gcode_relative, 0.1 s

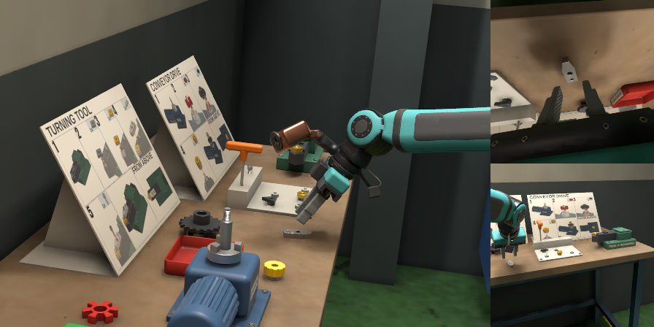R 461 -49 53, 52 18 -83, -32 95 0, 34. Camera 85 1523 643, 30 -91 -29, -94 -33 7

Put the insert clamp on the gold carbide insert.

G91 G1 X2.2 Y0.4 Z-6.9 A-0.4 B-0.2 C0.1 S34.0
